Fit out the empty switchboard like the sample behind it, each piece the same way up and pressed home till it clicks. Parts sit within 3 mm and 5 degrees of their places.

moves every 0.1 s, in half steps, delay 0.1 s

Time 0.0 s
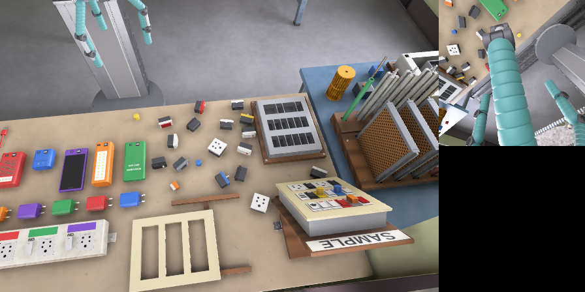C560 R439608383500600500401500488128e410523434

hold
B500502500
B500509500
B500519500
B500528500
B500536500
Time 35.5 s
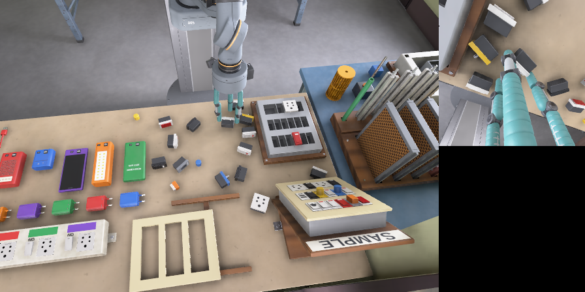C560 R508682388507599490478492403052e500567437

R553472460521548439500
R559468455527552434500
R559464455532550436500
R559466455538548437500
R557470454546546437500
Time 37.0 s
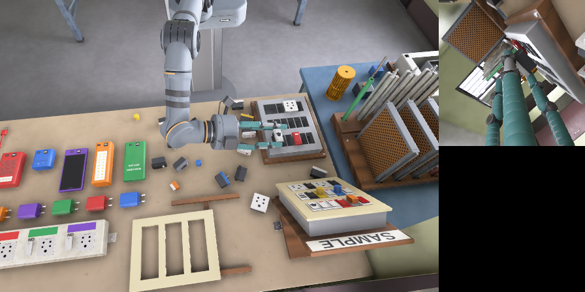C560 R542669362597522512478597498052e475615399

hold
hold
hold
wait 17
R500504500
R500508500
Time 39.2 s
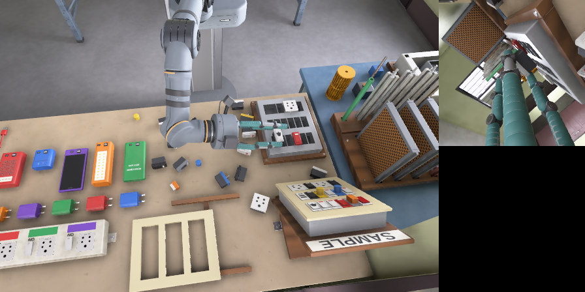C560 R542670362597523512477597498052e475616399

R500510500
R500510500
R498510500
R498510500
R500510500
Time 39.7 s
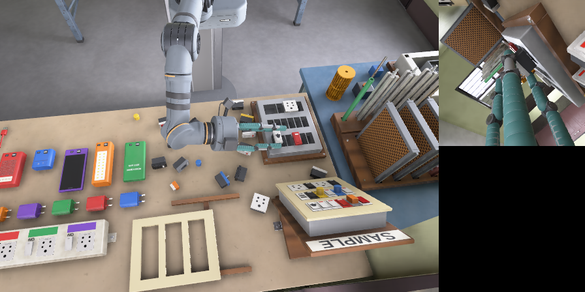C560 R541673362597523512478597498052e474618398

R504510499
R502510499
R500510500
R500506500
R500502500
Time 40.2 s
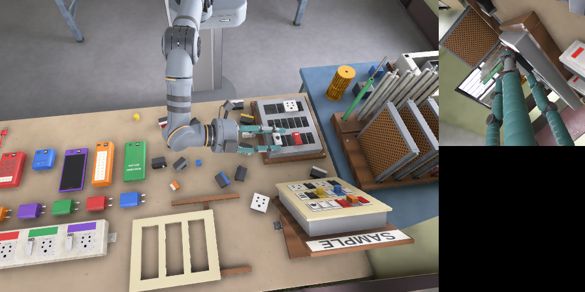C560 R542675362597522512478597498052e475620398

hold
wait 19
R500502500500500500510
R500502500500500500507
hold
hold
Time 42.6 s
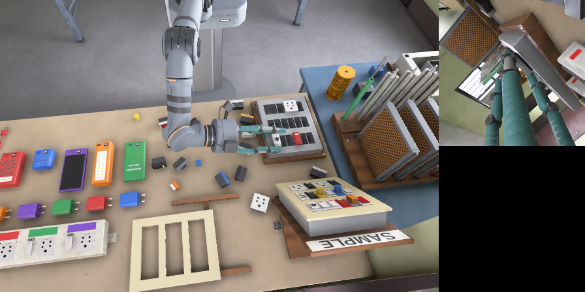C560 R542675362597523512477597498059e475620398

hold
hold
R500484500
R496470501501500502507
R470476503500500516500
R437492503497500536500
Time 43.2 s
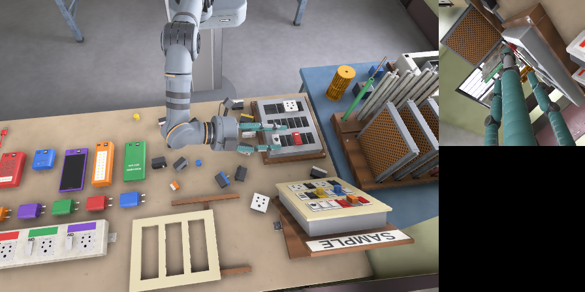C560 R540671362595528512472596498059e474614399

R402500505497500555500
R379504507497500569500
R367510506495502577500
R364514507495502579500
R362518507495502579500
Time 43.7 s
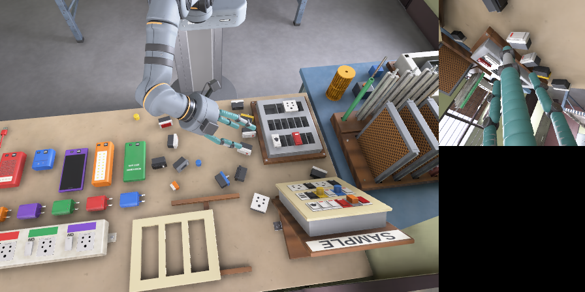C560 R507673364562578508422562497066e471588410

R363518505493502579500e538454538
R361520505493502579500
R367520506493504577500
R386520505492504564500
R415518502494502550500
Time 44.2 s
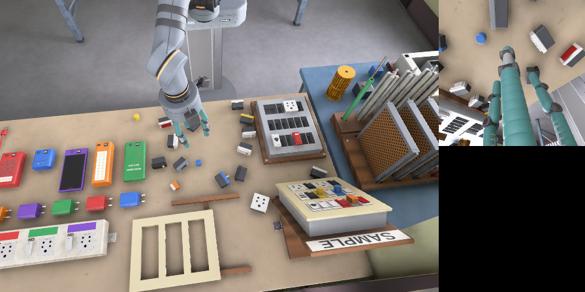C560 R472678366500600501400500499066e480579419

R457512500497500528500
R488504499
R498502501
hold
hold
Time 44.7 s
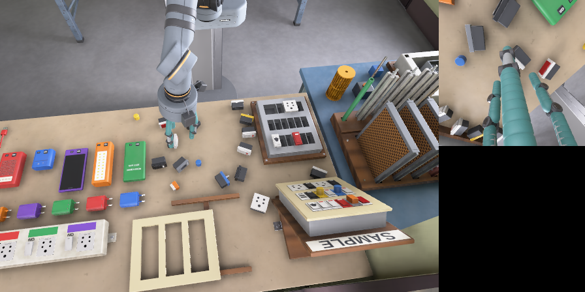C560 R467679366488599500401488499066e482579419

hold
R501516502
R501530504
R501538504501500502500
R502534500
